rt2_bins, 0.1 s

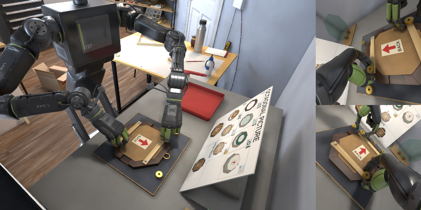R 457 -201 54, 0 0 -100, 91 42 0, 36, tips 15 21 124, 24 72 125, 6 72 125, -10 40 66, -21 39 59. L 577 -38 54, 0 1 -100, -53 85 1, 36, tips 15 -21 124, 24 -72 125, 6 -72 125, -10 -40 66, -22 -39 60. Base. Camera 876 -457 632, -50 59 -64, 75 67 4

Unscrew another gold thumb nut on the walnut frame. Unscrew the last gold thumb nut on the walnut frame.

0 128 128 127 129 128 98 161 128 128 128 128 128 128 128 128 128 128 128 128 128 128 128 129 128 127 128 127 99 159 128 128 128 128 128 128 128 128 128 128 128 128 128 128 128 128 128 128
